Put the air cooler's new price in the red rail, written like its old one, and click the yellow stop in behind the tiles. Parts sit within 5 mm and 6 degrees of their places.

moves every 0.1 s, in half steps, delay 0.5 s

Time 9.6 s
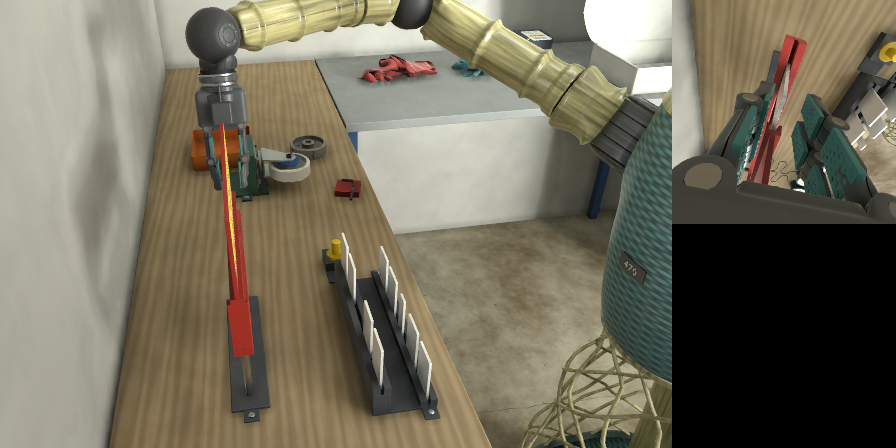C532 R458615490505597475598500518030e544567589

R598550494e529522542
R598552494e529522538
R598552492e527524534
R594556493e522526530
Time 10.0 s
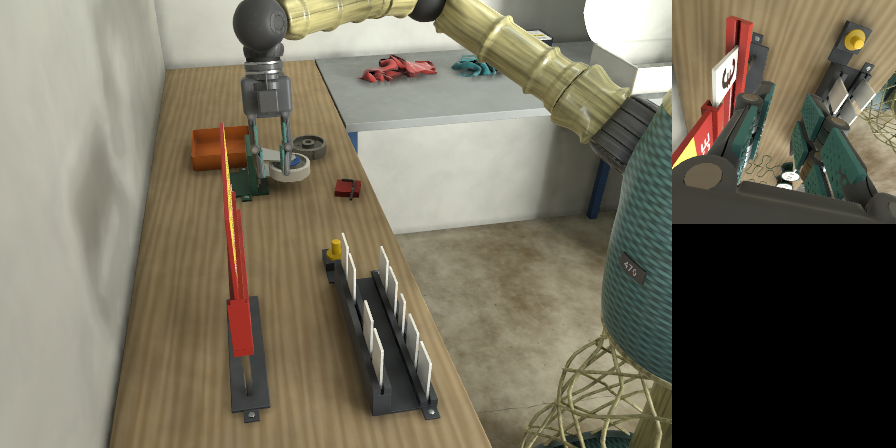C532 R479616493504597475598501518030e554569602

R586564493e518526527
R576574494e514528523
R562576495e507528515
R542564497
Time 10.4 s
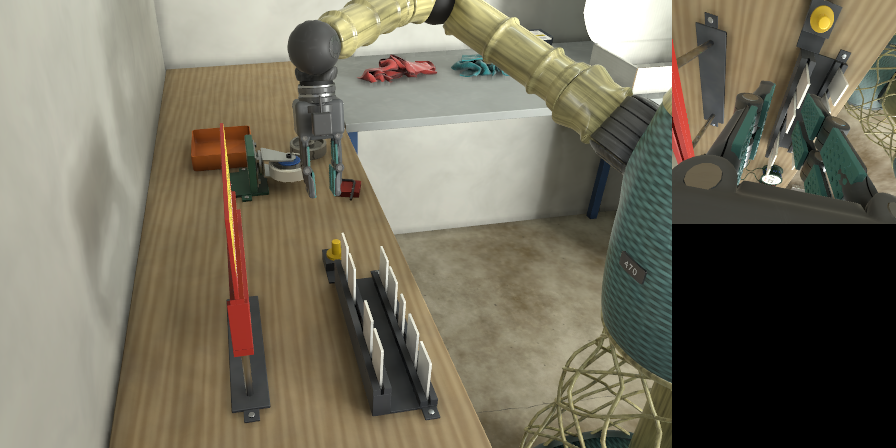C532 R501627492504597475598501518030e560574610

R524546498
R512522499
R504506498
hold
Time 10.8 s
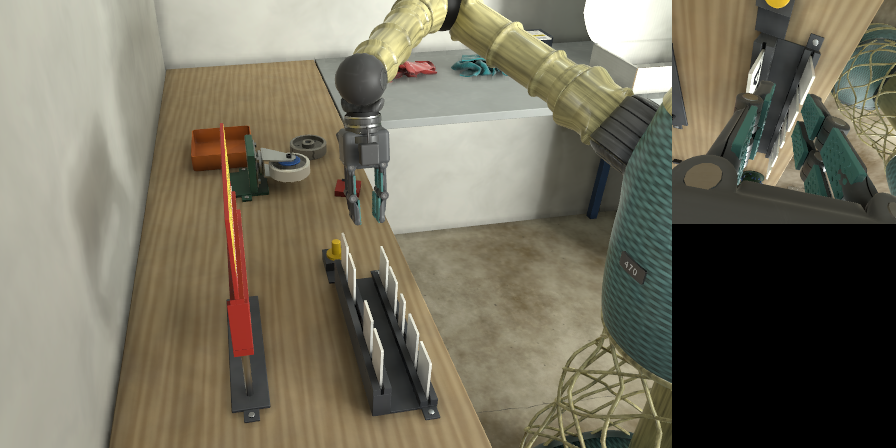C532 R518641490504597475598501518030e563580615

hold
R500520500
R500540502
R500544502
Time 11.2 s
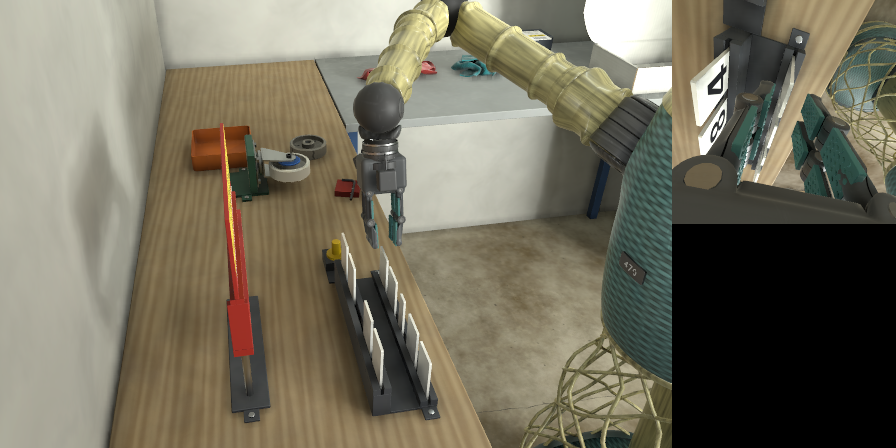C532 R523650490505597474598500518030e564582616

R500536500
R500522500
R502506498
hold
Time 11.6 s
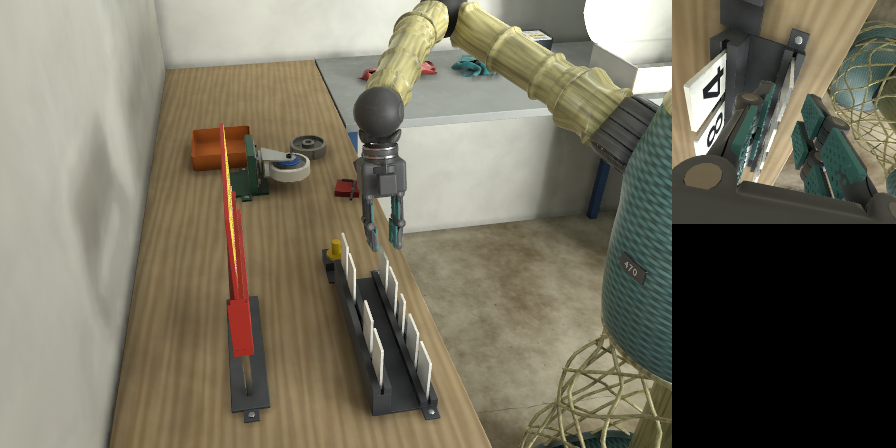C532 R523654490505597475598500518030e563583616

R500498498500500500470
hold
hold
R502500500
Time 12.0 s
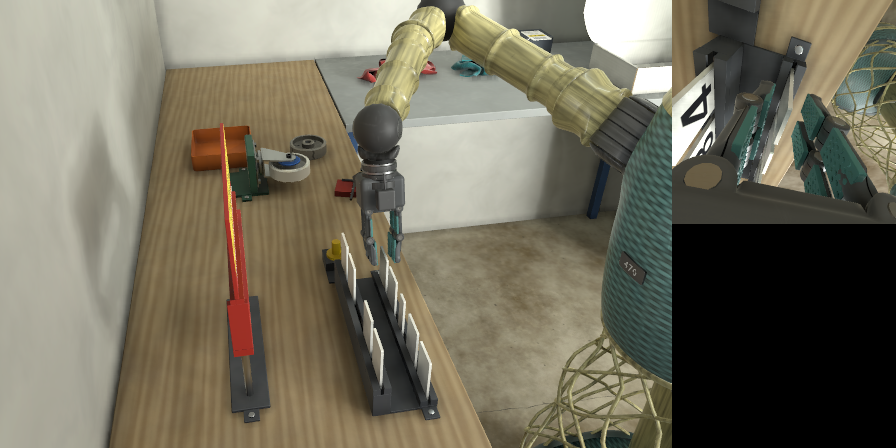C532 R523659491505597474598500518030e562584616

hold
hold
hold
R500480498e502500502
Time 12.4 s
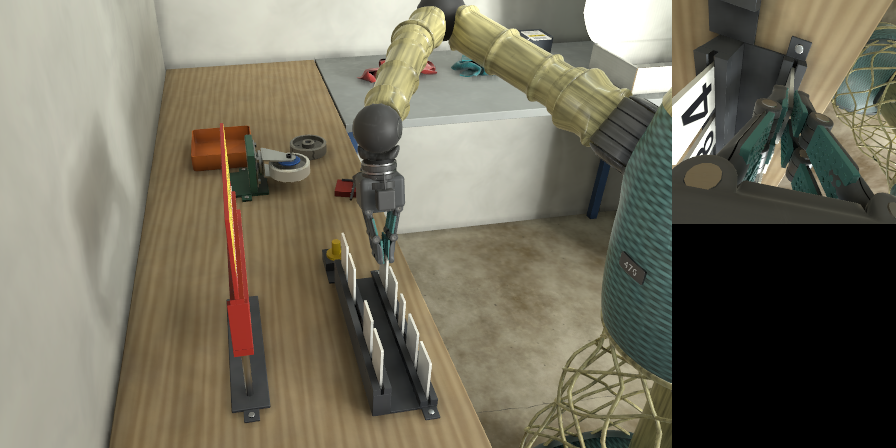C532 R523659490505597474598500518003e562584616

R500456498e506492504
R496428500e508482499
R488408501e510474499
R476404502e505468492
R462408503e501468488
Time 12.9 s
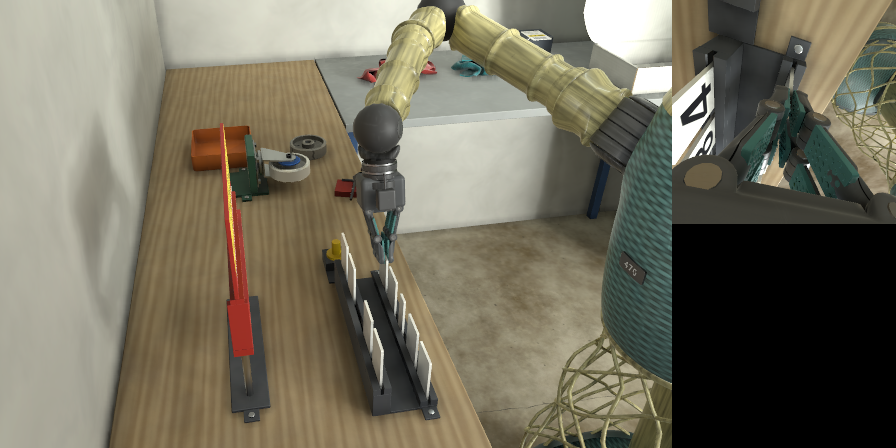C532 R523658490505597474598500518003e562584616

R448416506e495472484
R437424511e493476485
R423444518e489482483
R412462525e485490483
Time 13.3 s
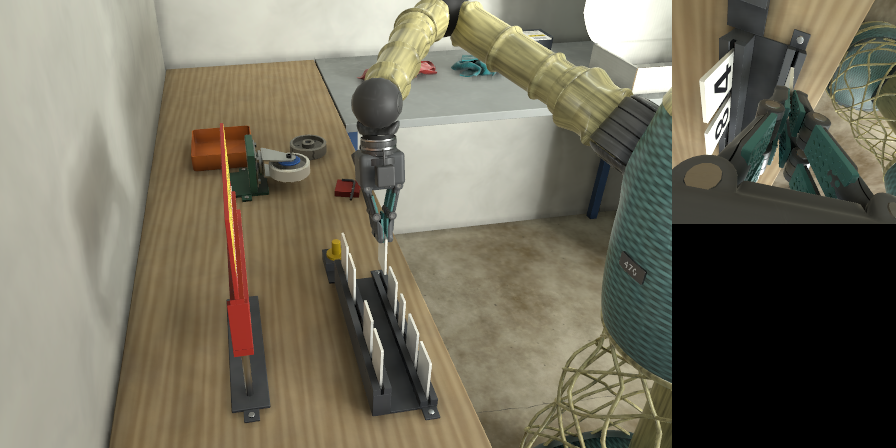C532 R521642491505597474598500518003e564579616

R406474527e480494481
R404482530
R404486528
R402488524
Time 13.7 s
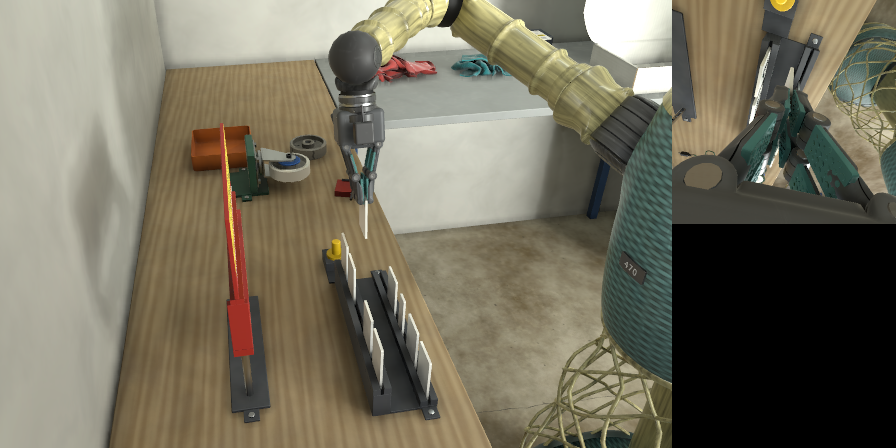C532 R509625493505596474598499518003e563574613

R399492516e465494463
R398498508e458498455
R402506498e456498449
R409510489e456498447
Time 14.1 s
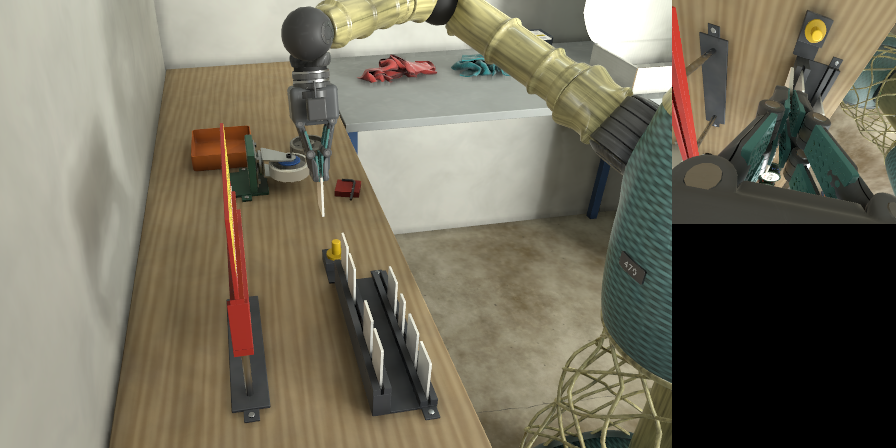C532 R488619500506596474598499518003e558572608

R431510487
R455508489
R477506494
hold
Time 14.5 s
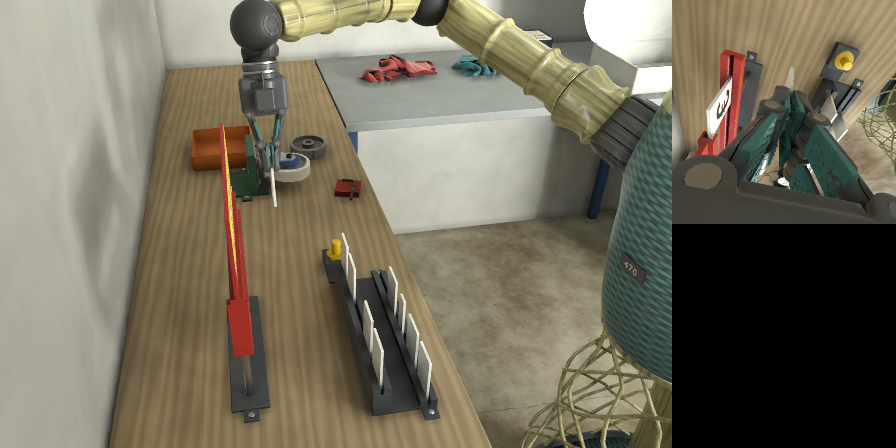C532 R466618503506596474598499518003e549571598

hold
hold
R502512500
R502526496
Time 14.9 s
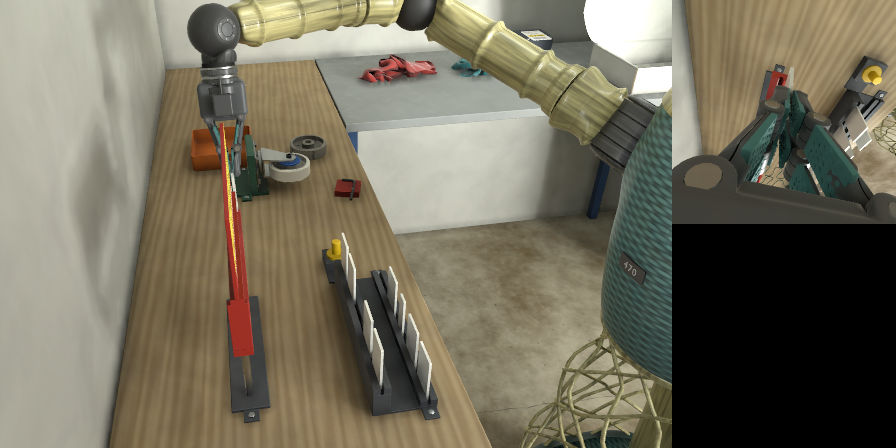C532 R453619501506597475598499518003e543571590

R503520484
R505506467
R510500453
R512500447e486498479
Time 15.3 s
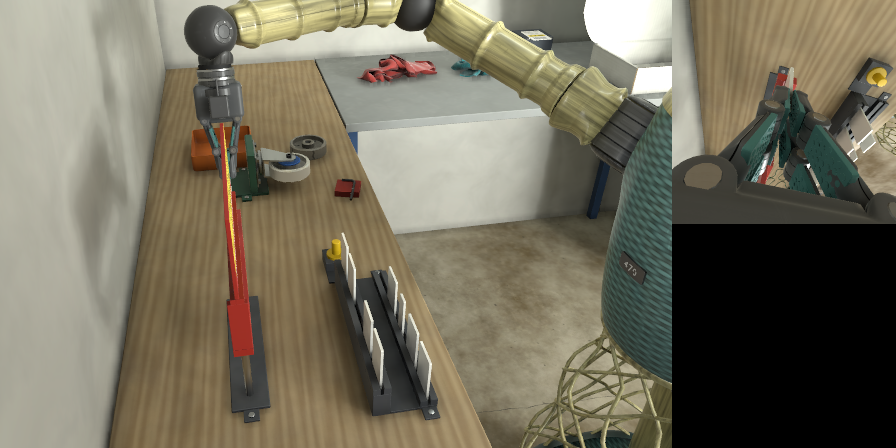C532 R452620501505597475598500518003e543571590

R510500453
R507500465
R504500480
hold
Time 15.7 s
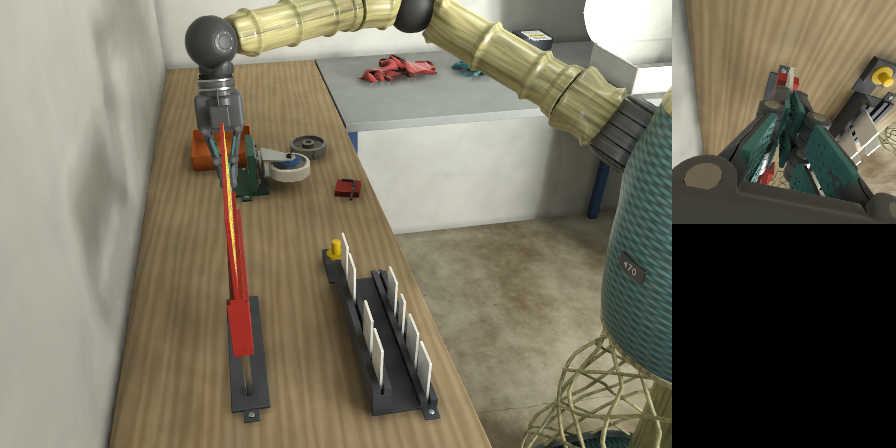C532 R453623496505597475598500518003e542570588

hold
hold
hold
R500500500500500500524
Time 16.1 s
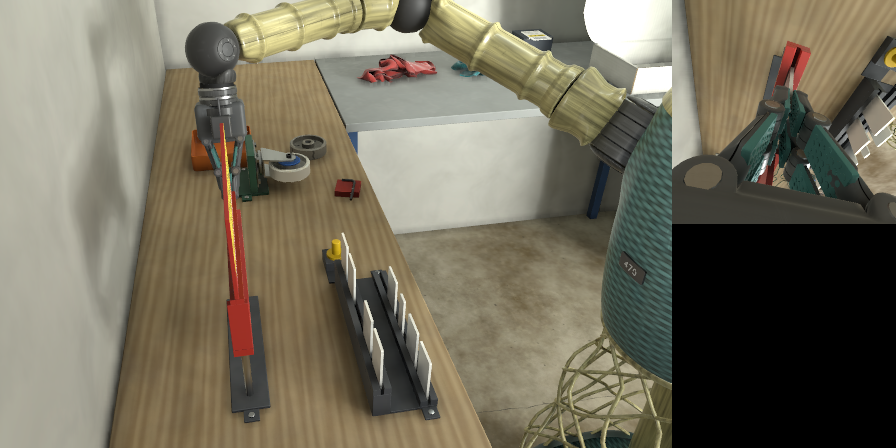C532 R455623488505597475598500518003e540570584

hold
hold
hold
R502494498
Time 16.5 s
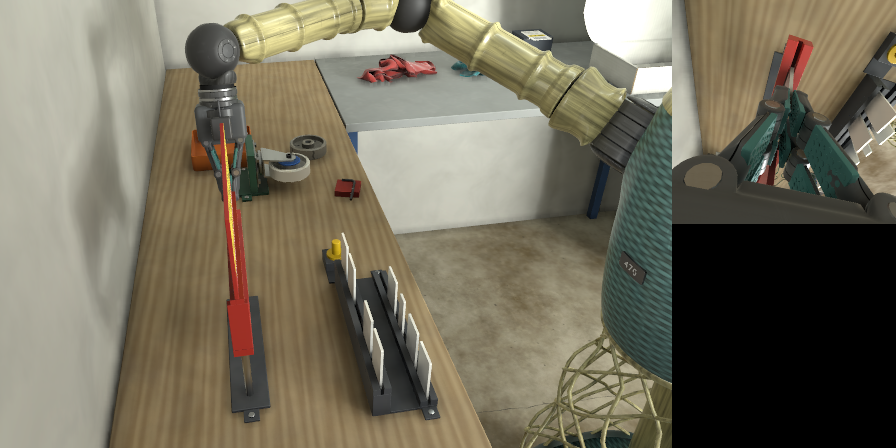C532 R455623487505597475598500518003e540570584

R500476504
R503456512
R525446518
R554452520e533488540
